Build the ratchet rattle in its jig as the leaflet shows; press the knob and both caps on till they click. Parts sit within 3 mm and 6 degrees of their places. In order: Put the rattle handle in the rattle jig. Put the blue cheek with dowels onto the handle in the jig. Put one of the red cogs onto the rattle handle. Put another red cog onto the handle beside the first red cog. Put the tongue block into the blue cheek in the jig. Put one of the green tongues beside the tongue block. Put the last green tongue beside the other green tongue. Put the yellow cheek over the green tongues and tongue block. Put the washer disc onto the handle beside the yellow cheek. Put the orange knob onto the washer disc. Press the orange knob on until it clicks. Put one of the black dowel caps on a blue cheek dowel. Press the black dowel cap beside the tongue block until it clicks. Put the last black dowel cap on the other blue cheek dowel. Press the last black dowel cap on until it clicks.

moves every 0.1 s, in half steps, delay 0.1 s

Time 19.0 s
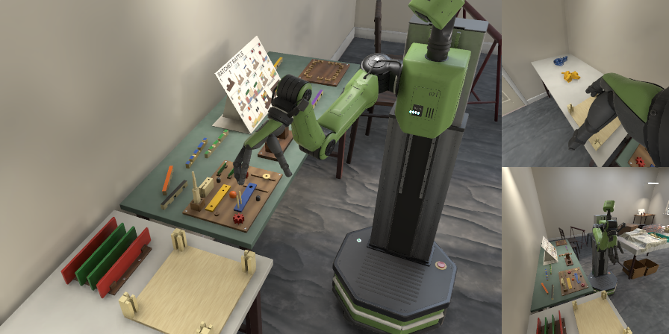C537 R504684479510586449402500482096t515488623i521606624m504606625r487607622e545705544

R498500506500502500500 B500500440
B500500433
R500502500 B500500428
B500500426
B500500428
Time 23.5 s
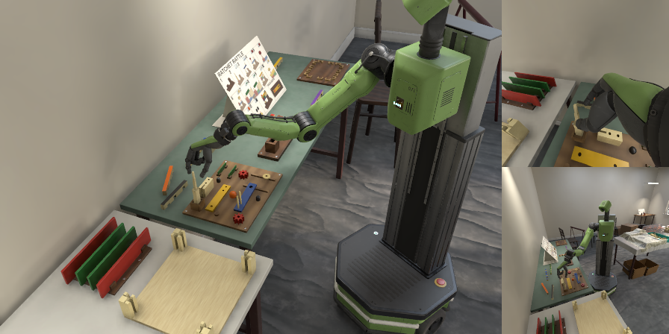C537 R447750568474583450410498544020t515522624i515571626m506544575r490540566e543739615

R500512500
hold
hold
R500504498
R499518496498500500500
R499534492
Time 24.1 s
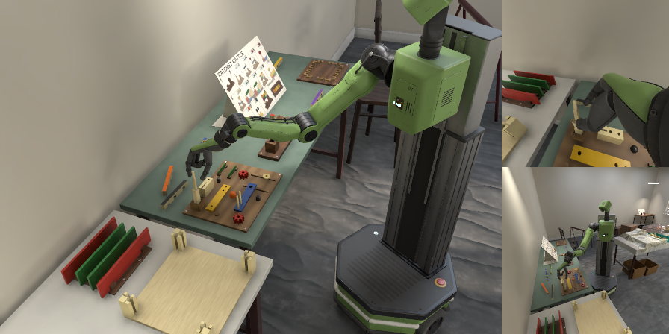C537 R447752568474582450410498544020t515522625i515571626m506544575r490540566e544740615

R497542490498498498500
R497540488
R497536490498498500500
R497536492
R497532494
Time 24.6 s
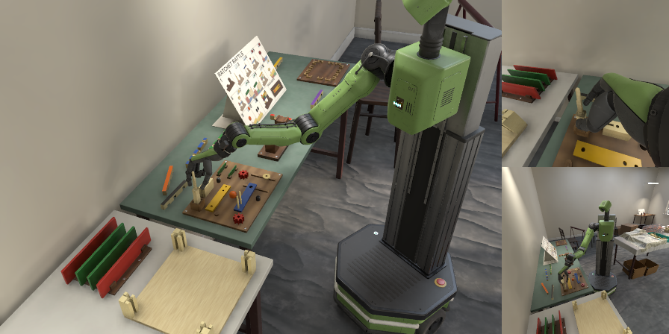C537 R447762565475582448409500542020t515522625i515571626m506544575r490540566e545741614

R497526494498500500500
R498514496500500500500
R500506500
R500500500500500500500
Rt500506500i500495500
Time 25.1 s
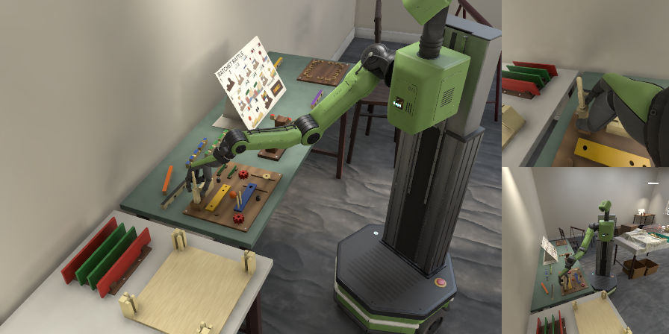C537 R446767564476581447409500542020t515522625i515571626m506544575r490540566e546742613

Ri500494500
Rt500506500i500494500
Rt500505500i500494500
Rt500505500i500494500
Rt500504500i501493500
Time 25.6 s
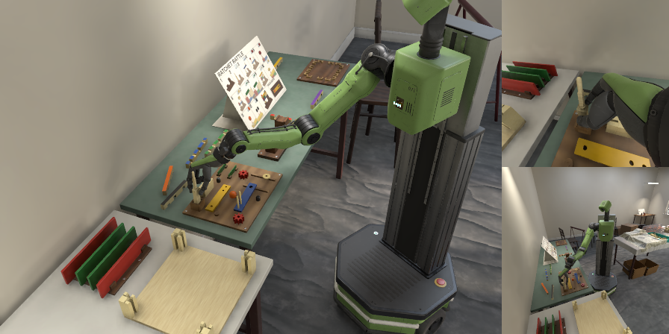C537 R446767564476581447409500542009t515530625i515564626m506544575r490540566e546742613

Rt500505500i501493500
Rt500503499i501496499m500500499r500500499
Rt501508497i501492497m500500497r500500498
Rt501511496i502490496r500500497
Ri501490496m500500497r500500497
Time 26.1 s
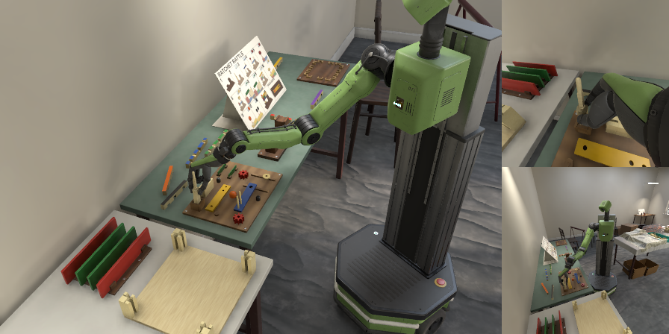C537 R446767564476581447409500542006t515531624i516560626m506544573r490540565e546742613

Rt501512497i502489497m500500497r500500497
Rt501511497m500500497r500500497
Rm500500497r500500497
hold
R500500500m500500497r500501497
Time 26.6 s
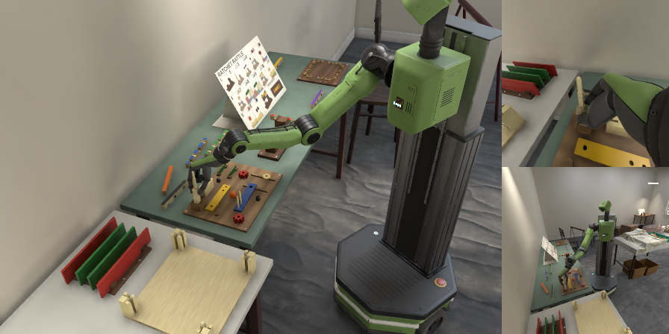C537 R446767564476581447409500542005t515532624i517560626m506544569r490540561e546742613

R500490500
R500478500
R500472500m500500497r500501498
R502472500500500500500
R500470498
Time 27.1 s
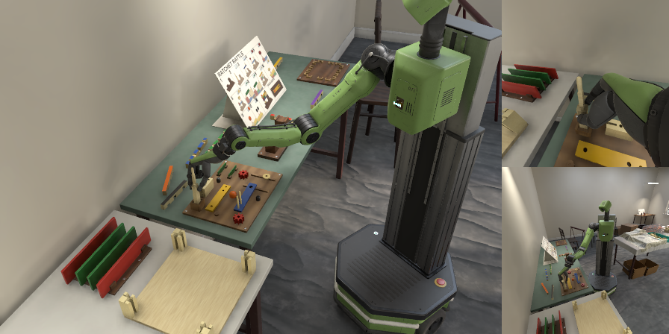C537 R446762564475581447409500542005t515532624i517560626m506544565r490542557e545741613

R500466498500500500500m500501498r500501499
R500456500
R500454500502500500500
R500472500
R500492500500500500500
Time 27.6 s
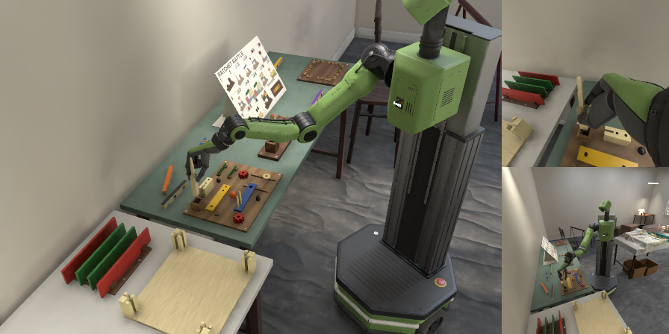C537 R446751564475582448409499543006t515532624i517560626m506545563r490543556e543738612

hold
Rt502510497
hold
R502498498
R502490498e500488500
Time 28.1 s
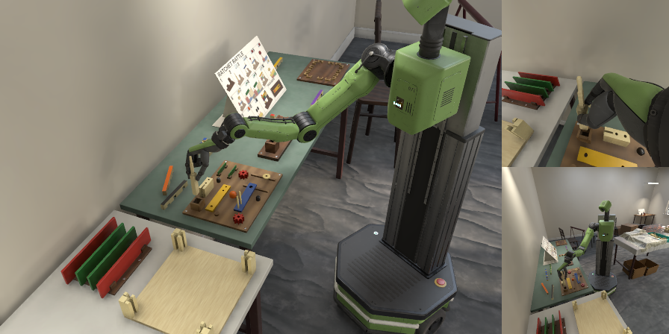C537 R446751564475582448410499543006t516532624i517560626m506545563r490543556e543738612

R500478500e500476500
R500470500e500466500
R500464500e500460500
R500456500e500456500
R500448500e498454498
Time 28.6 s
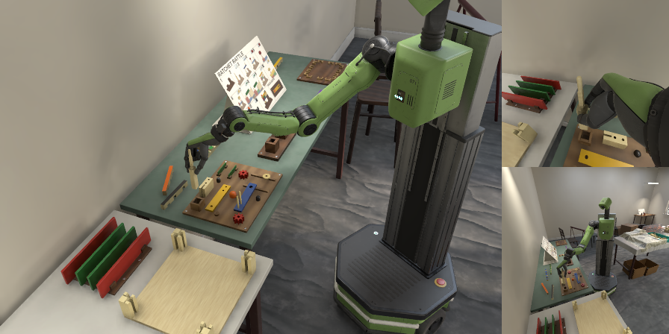C537 R446743564475582448410499543006t516532624i517560626m506545563r490543556e543731612

R500450500e498456498
R500458500e498458500
R500462500e500460500
R500464500e500460500
R502462500e500460500
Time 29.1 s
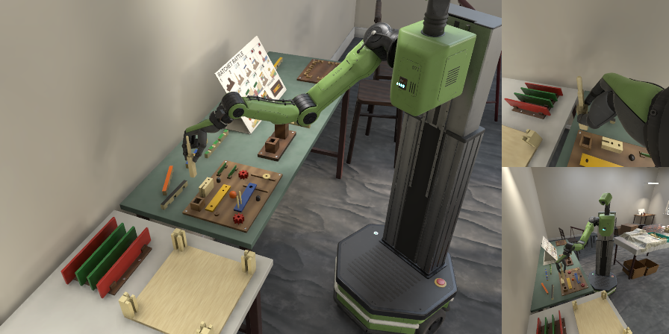C537 R446730564475582448410499543006t516532624i517560626m506545563r490543556e542720612

R502460500e500458500
R500460500e500458500
R500464500e500458500
R500462500e500458500
R500458500t503510498i501489496e500456500
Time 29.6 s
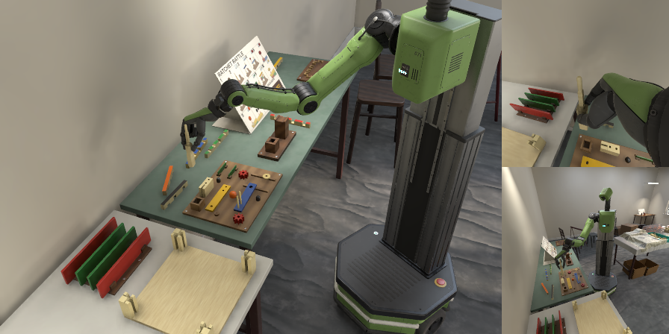C537 R446719564475582448410499543006t516532624i517560626m506545563r490543556e542709612

R500456500e500456498
R500458500e500456500
R500460500e500456500
R500460500t500511497i501490497e500456500
R502458500e500456500
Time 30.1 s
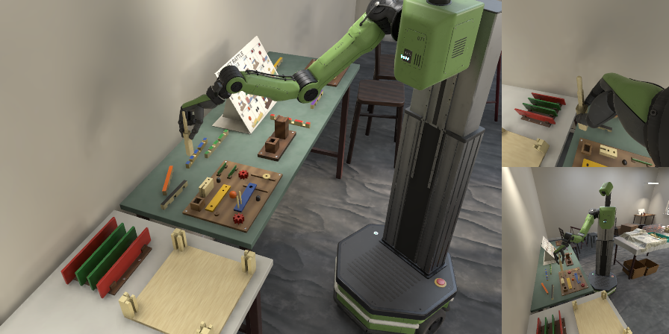C537 R446707564475582448410499543006t518531625i516559626m506545563r490543556e542697612

R502456498e500456500
R500458498e500456498
R500460500e500458500
R500460500e500458500
R500460500e500458500
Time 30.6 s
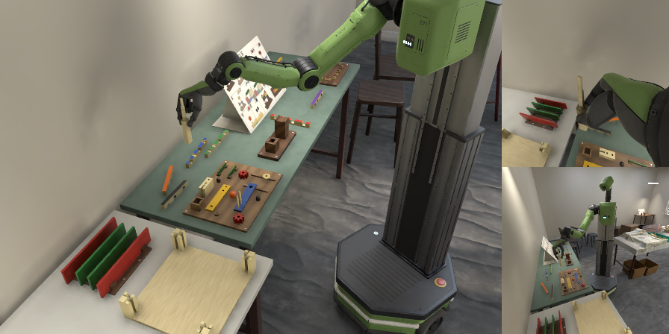C537 R446696564475582448410499543006t517531625i516560626m506545562r490543556e542685612

R500460500e500458500
R500460500e500458500
R500466500e500460500
R500474500e502462502
R502484500t499511497e502474502
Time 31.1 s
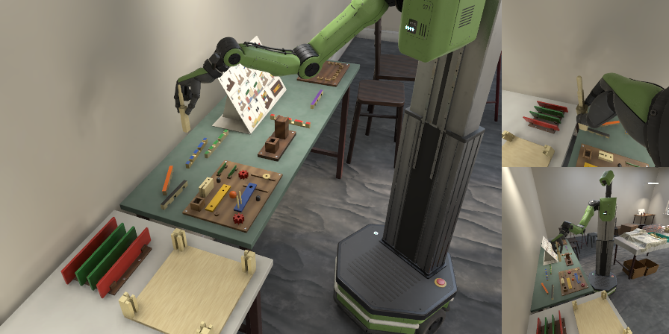C537 R446685564475582448410499543006t517531625i516560626m506545562r490543556e542674612

R502492500
hold
hold
hold
hold
B500500498
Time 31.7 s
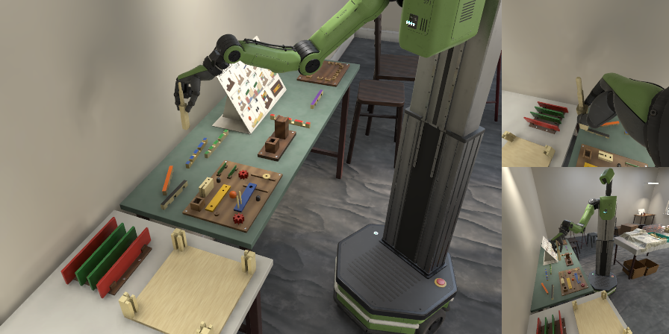C537 R446684564475582448410499543006t516532625i516560626m506545562r490543556e543671612

B500500487
B500500469
R499500504 B500500453
B500500447
B500500451
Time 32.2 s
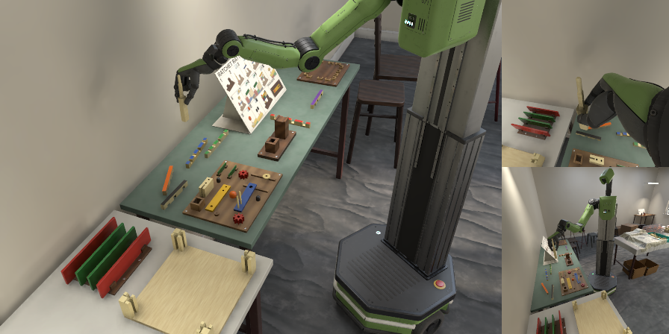C537 R444683580471582450413499550006t516532625i516560626m506545562r490543556e544671621

B500500466
hold
R500502492
R500502494
hold
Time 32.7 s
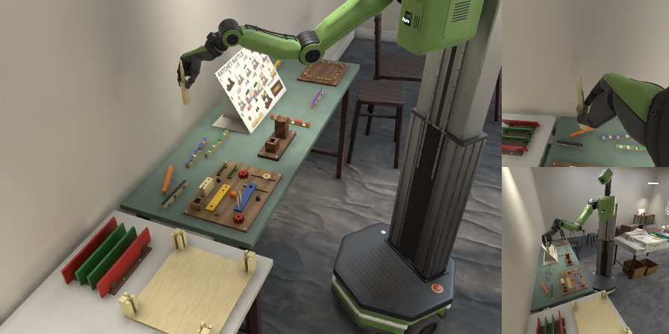C537 R443683602466582453419499558006t516532625i516560626m506545562r490543556e546671631

hold
hold
hold
hold
R506522511500502500500
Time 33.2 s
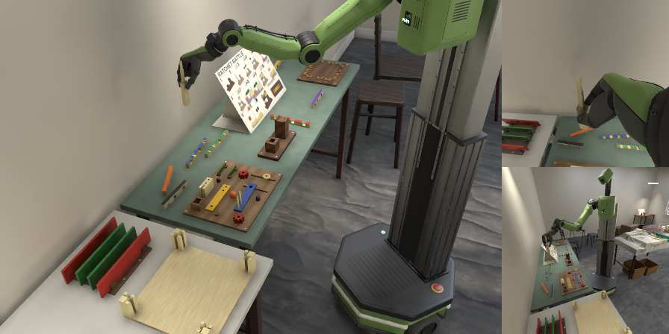C537 R443683601466582453419499558006t516532625i516560626m506545562r490543556e546671630

R515544527501504502500
R523566541503504501500
R530576549503504503500
R537582551503506503500
R542582552503504503500
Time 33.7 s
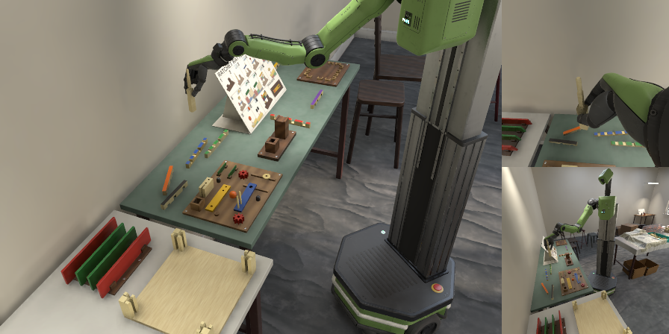C537 R447695608464582456420497561006t516532625i516560626m506545562r490543556e553678637

R546578553503504503500
R552576553503502503500
R556572552
R560570550501500502500
R565566547501498502500
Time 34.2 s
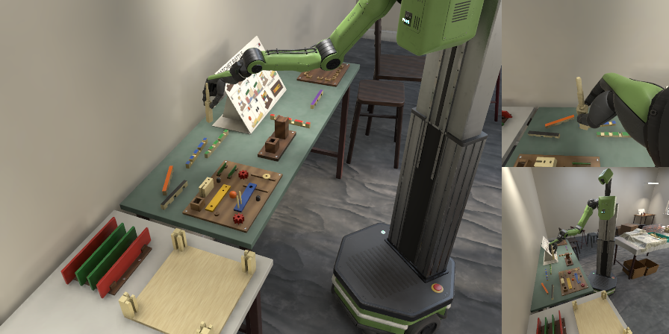C537 R458714621460582459422494562006t516532625i516560626m506545562r490543556e569687652

R571566545503496501500
R575560544503494501500
R578556542500494500500
R583552537499492498500
R586548534499490498500
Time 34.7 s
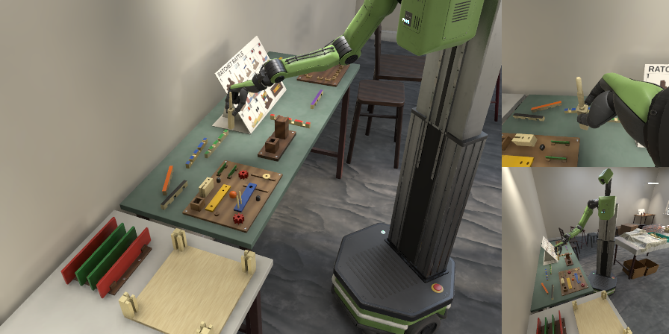C537 R479732635461582458420492560006t516532625i516560626m506545562r490543556e587689668

R589544531497490497500
R588538527497490497500
R584532522496490495500
R578528515496490495500
R569524512496492495500
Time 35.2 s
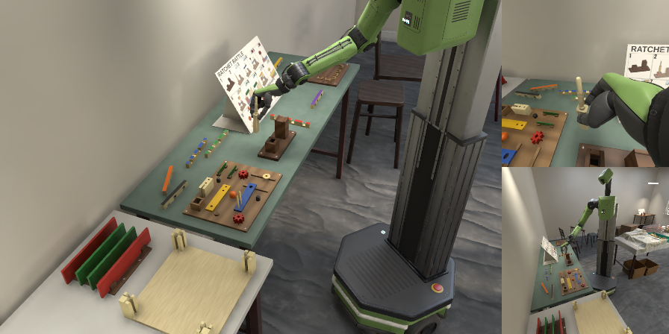C537 R500742643466582454415495553006t516532625i516560626m506545562r490543556e604684683

R557522507496494495500
R537530505497494497500
R521536502
R511534501
R502526499
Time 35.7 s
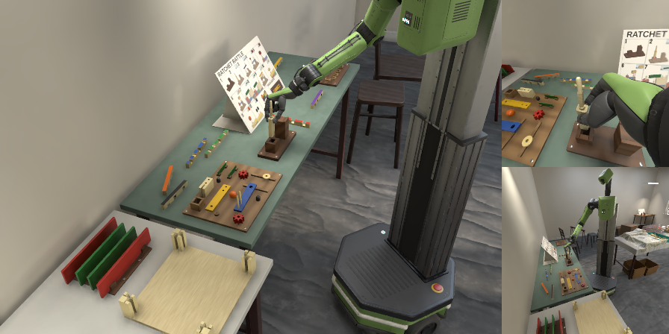C537 R514748646472581449412499547006t516532625i516560626m506545562r490543556e611682687

R500516500
hold
hold
hold
R500508500
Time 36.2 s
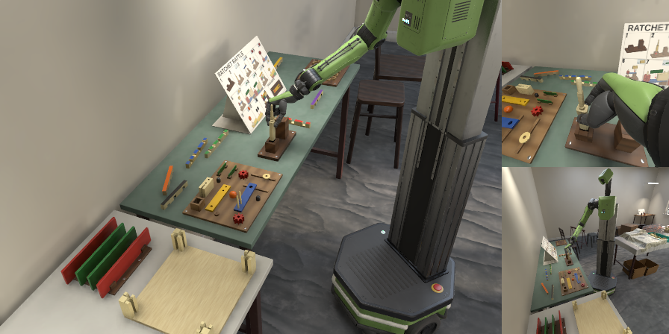C537 R515753646472582449412500547006t516532625i516560626m506545562r490543556e612684685

R500514500499498503500
R500514500
R500512500
R500508500
R500506500
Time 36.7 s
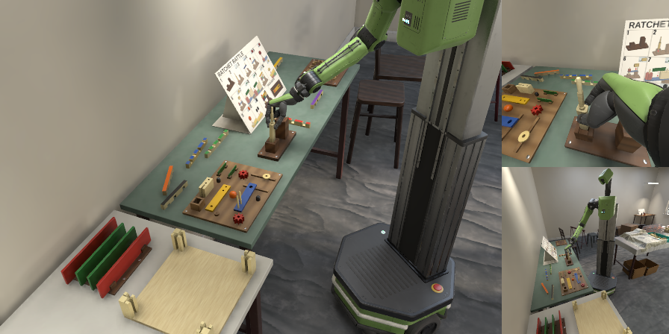C537 R515755646472581448411499546006t516532625i516560626m506545562r490543556e612685683

hold
hold
hold
R500516500
R500532500
R499538498
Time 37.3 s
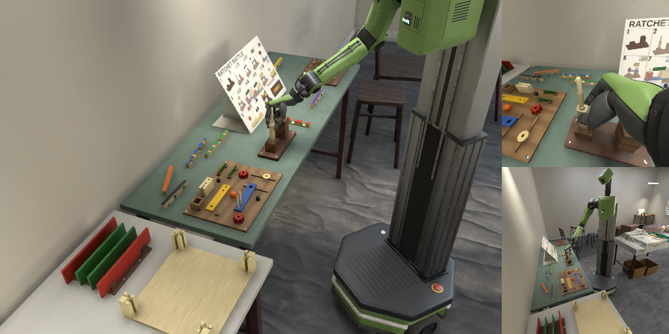C537 R515757646472581448411499546006t516532625i516560626m506545562r490543556e612685682

R499536498
R500530500
R501522502502500499500
R500514500t502511497
hold
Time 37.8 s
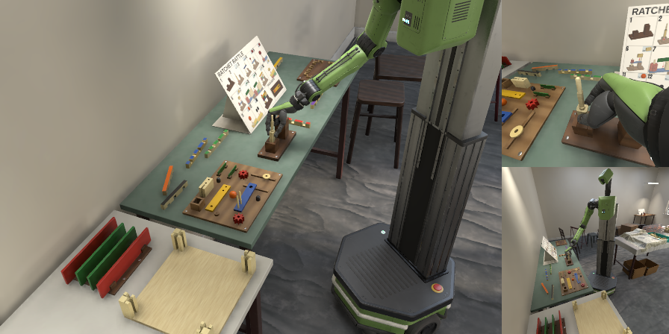C537 R515764646472581449411499546006t515532625i516560626m506545562r490543556e611689677

R500504500
hold
hold
Rt502508498i501491497
Rt500503499i500497499
Rt500499500i500501500
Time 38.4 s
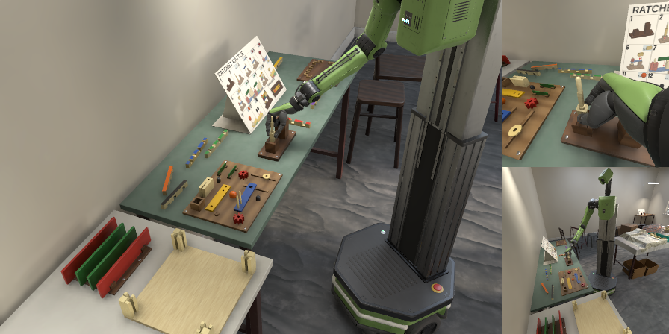C537 R515765646472581449411499546006t516532625i516560626m506545562r490543556e610689676

Rt500498500i500502500
Rt500497500i500503500
Rt500496500i500504500
Rt500491500i500510500m500499505r500498504
Rt500493500i500508500m500499504r500497506
Rm500499508r500497507
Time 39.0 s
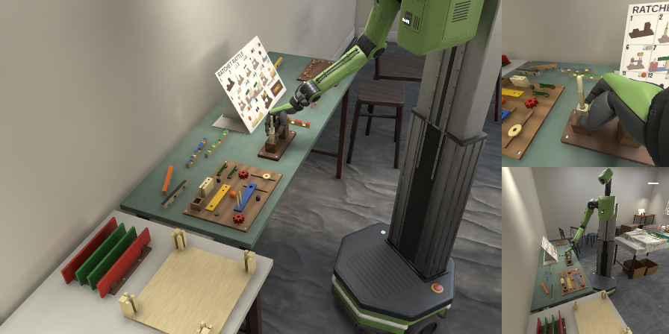C537 R515765646472581449411499547014t515527625i516566626m506545563r490542557e610689676

Rm500499507r500499506
Rm500500506
Rm500500504r500501503
R501498502
R506484511
